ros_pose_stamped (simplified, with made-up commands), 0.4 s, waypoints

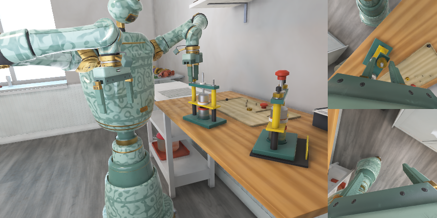R 326 -335 1080, 1 0 -100, 0 -100 0, 110. L 363 144 1087, 0 0 -100, 11 99 0, 38. Base. Camera 811 -784 1241, -54 79 -28, 83 55 -7
right_pose: {position: {x: 0.3265, y: -0.3351, z: 1.0803}, orientation: {x: -1.000, y: 0.000, z: -0.004, w: 0.002}}
right_gripper: {position: 0.1100}
left_pose: {position: {x: 0.3625, y: 0.1444, z: 1.0869}, orientation: {x: -0.057, y: -0.998, z: 0.001, w: 0.001}}
left_gripper: {position: 0.0377}
base: {forward: 0.0000, left: 0.0000, turn_left: 0.000}

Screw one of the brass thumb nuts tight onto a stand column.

right_pose: {position: {x: 0.3265, y: -0.3347, z: 1.0804}, orientation: {x: -1.000, y: 0.000, z: -0.004, w: 0.002}}
left_pose: {position: {x: 0.3621, y: 0.1443, z: 1.0871}, orientation: {x: 0.380, y: -0.925, z: 0.001, w: 0.001}}
base: {forward: 0.0000, left: -0.0001, turn_left: 0.000}
